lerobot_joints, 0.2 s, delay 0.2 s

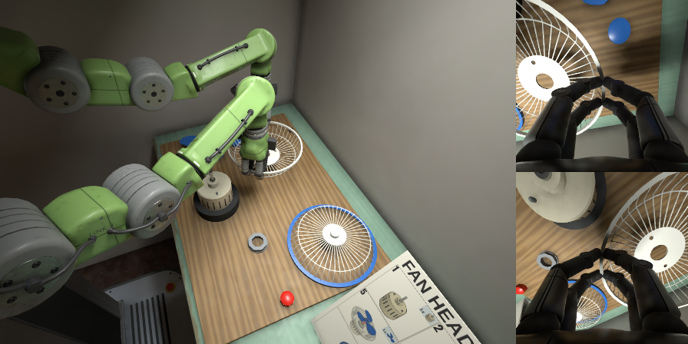R joints -32 29 24 50 135 128 112, 545 95 913, 0 1 -100, 58 82 1, 0, tips 19 -7 145, 18 7 146, -18 7 146, -18 -7 146. L joints 10 34 23 42 43 -123 -72, 637 294 912, 0 -1 -100, 26 97 -1, 0, tips 19 7 145, 18 -6 145, -18 -6 145, -18 7 146. Torso joints 766. Base. Camera 375 -378 1505, 22 60 -76, 93 -36 -1
{"right_j1.pos": -32.0, "right_j2.pos": 28.9, "right_j3.pos": 24.2, "right_j4.pos": 50.0, "right_j5.pos": 134.9, "right_j6.pos": 128.0, "right_j7.pos": 111.8, "right_grip.pos": 0, "right_thumb_x.pos": 19.2, "right_thumb_y.pos": -6.9, "right_thumb_z.pos": 145.5, "right_index_x.pos": 18.4, "right_index_y.pos": 7.5, "right_index_z.pos": 146.2, "right_middle_x.pos": -18.4, "right_middle_y.pos": 7.0, "right_middle_z.pos": 145.9, "right_ring_x.pos": -18.4, "right_ring_y.pos": -6.6, "right_ring_z.pos": 145.6, "left_j1.pos": 9.9, "left_j2.pos": 34.4, "left_j3.pos": 22.9, "left_j4.pos": 42.0, "left_j5.pos": 43.1, "left_j6.pos": -123.3, "left_j7.pos": -71.9, "left_grip.pos": 0, "left_thumb_x.pos": 18.8, "left_thumb_y.pos": 7.1, "left_thumb_z.pos": 145.5, "left_index_x.pos": 18.4, "left_index_y.pos": -6.3, "left_index_z.pos": 145.3, "left_middle_x.pos": -18.4, "left_middle_y.pos": -6.3, "left_middle_z.pos": 145.4, "left_ring_x.pos": -18.4, "left_ring_y.pos": 7.5, "left_ring_z.pos": 145.8, "t1.pos": 765.8, "forward.pos": 0.0, "left.pos": 0.0, "turn_left.pos": 0.0}

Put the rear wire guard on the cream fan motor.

{"right_j1.pos": -32.2, "right_j2.pos": 29.1, "right_j3.pos": 24.3, "right_j4.pos": 49.1, "right_j5.pos": 134.7, "right_j6.pos": 127.7, "right_j7.pos": 111.9, "right_grip.pos": 0, "right_thumb_x.pos": 17.2, "right_thumb_y.pos": 23.1, "right_thumb_z.pos": 125.5, "right_index_x.pos": 19.4, "right_index_y.pos": -35.5, "right_index_z.pos": 111.2, "right_middle_x.pos": -17.4, "right_middle_y.pos": -35.0, "right_middle_z.pos": 112.9, "right_ring_x.pos": -17.4, "right_ring_y.pos": 34.4, "right_ring_z.pos": 113.6, "left_j1.pos": 9.7, "left_j2.pos": 34.3, "left_j3.pos": 22.5, "left_j4.pos": 42.5, "left_j5.pos": 42.7, "left_j6.pos": -123.3, "left_j7.pos": -71.8, "left_grip.pos": 0, "left_thumb_x.pos": 18.4, "left_thumb_y.pos": -23.1, "left_thumb_z.pos": 124.3, "left_index_x.pos": 18.4, "left_index_y.pos": 35.0, "left_index_z.pos": 111.9, "left_middle_x.pos": -18.4, "left_middle_y.pos": 34.3, "left_middle_z.pos": 111.8, "left_ring_x.pos": -18.4, "left_ring_y.pos": -34.3, "left_ring_z.pos": 112.8, "t1.pos": 778.9, "forward.pos": 0.0, "left.pos": 0.0, "turn_left.pos": 0.0}
